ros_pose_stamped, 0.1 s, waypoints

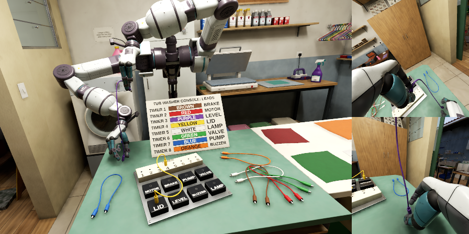R 578 -333 35, 49 24 -83, 71 -67 22, 17, tips 21 31 153, 23 84 155, 8 54 93. L 576 -253 383, 1 -9 -100, -100 1 -1, 0, tips 21 -44 152, 24 -71 155, 9 -56 79. Base. Camera 1442 -127 536, -93 8 -35, 11 99 -7
right_pose: {position: {x: 0.5783, y: -0.3332, z: 0.0346}, orientation: {x: -0.867, y: -0.407, z: -0.288, w: 0.006}}
right_gripper: {position: 0.0175}
right_thumb: {thumb_x: 0.0212, thumb_y: 0.0314, thumb_z: 0.1531}
right_index: {index_x: 0.0226, index_y: 0.0842, index_z: 0.1547}
right_middle: {middle_x: 0.0085, middle_y: 0.0543, middle_z: 0.0926}
left_pose: {position: {x: 0.5758, y: -0.2527, z: 0.3832}, orientation: {x: 0.704, y: -0.709, z: 0.036, w: 0.029}}
left_gripper: {position: 0.0000}
left_thumb: {thumb_x: 0.0213, thumb_y: -0.0442, thumb_z: 0.1524}
left_index: {index_x: 0.0242, index_y: -0.0711, index_z: 0.1545}
left_middle: {middle_x: 0.0088, middle_y: -0.0559, middle_z: 0.0789}
base: {forward: 0.0000, left: 0.0000, turn_left: 0.000}

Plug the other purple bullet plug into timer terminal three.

right_pose: {position: {x: 0.5782, y: -0.3332, z: 0.0344}, orientation: {x: -0.866, y: -0.407, z: -0.292, w: 0.012}}
right_gripper: {position: 0.0172}
right_thumb: {thumb_x: 0.0216, thumb_y: 0.0317, thumb_z: 0.1527}
right_index: {index_x: 0.0225, index_y: 0.0842, index_z: 0.1544}
right_middle: {middle_x: 0.0084, middle_y: 0.0543, middle_z: 0.0931}
left_pose: {position: {x: 0.5759, y: -0.2530, z: 0.3833}, orientation: {x: 0.701, y: -0.712, z: 0.037, w: 0.031}}
left_thumb: {thumb_x: 0.0246, thumb_y: -0.0626, thumb_z: 0.1460}
left_index: {index_x: 0.0273, index_y: -0.0527, index_z: 0.1472}
left_middle: {middle_x: 0.0088, middle_y: -0.0560, middle_z: 0.0790}
base: {forward: 0.0002, left: -0.0006, turn_left: 0.000}
